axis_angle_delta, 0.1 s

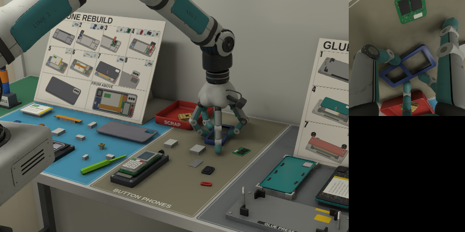R 637 -298 9, 0 0 -100, 3 100 0, 51, tips 0 -34 136, 101 -32 139, 19 27 135, -19 27 134, -103 -34 138. Base. Camera -682 -700 644, 86 34 -39, 35 -93 -4

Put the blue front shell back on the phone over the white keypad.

position: 0.0 0.0 0.1; rotation: 0.98 0.16 -0.08 0.1; gripper: 3.6; thumb: 0.0 0.3 -0.1; index: 0.1 -0.1 -0.1; middle: -0.1 -0.3 -0.1; ring: 0.1 -0.3 -0.2; little: 0.1 0.0 0.0
base: 0.0 0.0 0.0
